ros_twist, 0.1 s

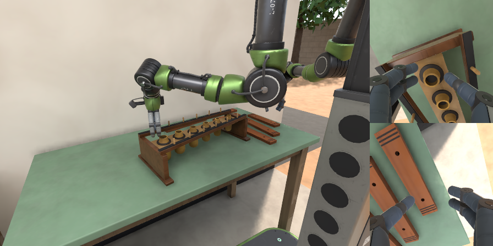R 475 -345 85, -1 0 -100, -32 -95 0, 55, tips 0 -36 145, 12 35 147, -12 36 147. L 380 425 165, -1 1 -100, 95 -30 -1, 42, tips 0 30 145, 12 -30 147, -12 -29 147. Base. Camera -305 623 475, 84 -40 -38, -45 -89 -4

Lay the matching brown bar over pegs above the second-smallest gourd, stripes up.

right_twist: {linear: {x: 0.067, y: 0.064, z: -0.038}, angular: {x: 0.01, y: 0.02, z: 0.54}}
right_gripper: {position: 0.056}
right_thumb: {thumb_x: 0.000, thumb_y: 0.000, thumb_z: 0.000}
right_index: {index_x: 0.000, index_y: 0.000, index_z: 0.000}
right_middle: {middle_x: 0.000, middle_y: 0.000, middle_z: 0.000}
left_twist: {linear: {x: 0.001, y: 0.012, z: 0.004}, angular: {x: 0.00, y: 0.00, z: 0.00}}
left_gripper: {position: 0.044}
left_thumb: {thumb_x: 0.000, thumb_y: 0.008, thumb_z: 0.010}
left_index: {index_x: 0.000, index_y: 0.000, index_z: 0.000}
left_middle: {middle_x: 0.000, middle_y: 0.000, middle_z: 0.000}
cmd_vel: {linear: {x: 0.000, y: 0.000}, angular: {z: 0.00}}
